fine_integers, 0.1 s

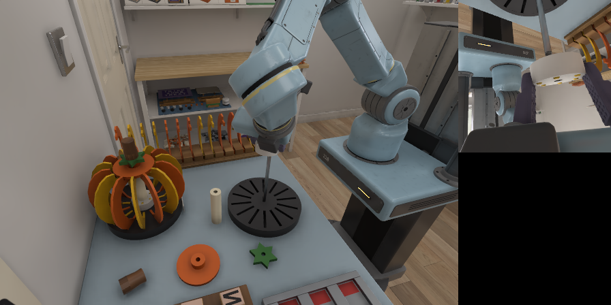R 489 148 1046, -39 -40 -83, 71 -71 0, 47. Camera 705 519 1311, -24 -79 -56, -96 28 1
48916,14779,104634,25871,10735,-7927,4738

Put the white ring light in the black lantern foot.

48209,14709,104507,25881,10724,-7949,3832
